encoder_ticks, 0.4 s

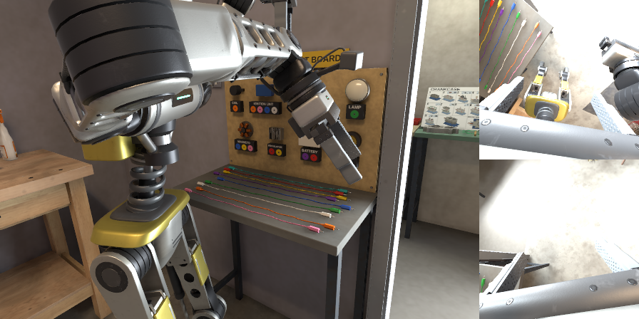R joints 110 46 -96 123 -109 86 -94, 464 -164 310, 57 -8 -82, -14 -99 0, 110. L joints 150 9 -109 79 -31 98 -117, 343 1 507, 0 0 -100, 0 -100 0, 110. Torso joints 473. Base. Camera 397 -638 461, -23 93 -29, 97 22 -5
3300,2574,951,3453,809,3026,974,110,3755,2149,805,2942,1692,3158,718,110,473,0,0,2048

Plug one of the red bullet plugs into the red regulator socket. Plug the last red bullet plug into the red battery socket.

3302,2576,952,3459,810,3029,978,110,3759,2151,807,2947,1693,3157,721,110,473,43,0,2048
